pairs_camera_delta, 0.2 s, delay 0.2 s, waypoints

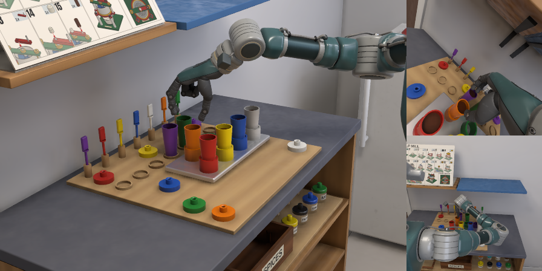R -35 -55 1375, -14 89 43, -94 -25 22, 50, tips 15 14 125, 23 79 125, 6 79 126, -10 40 66, -21 39 60. Base. Camera 613, -2 -92 -38

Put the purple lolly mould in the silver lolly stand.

position x=-45 y=+7 z=+42 rotation rx=-0.2 ry=-5.7 rz=-2.2 grip=-1 thumb thumb_x=+0 thumb_y=+1 thumb_z=+0 index index_x=+1 index_y=-1 index_z=+0 middle middle_x=+0 middle_y=-1 middle_z=+0 ring ring_x=+0 ring_y=+0 ring_z=+0 little little_x=+0 little_y=+0 little_z=+0 | base forward=+0 left=+0 turn_left=+0.0
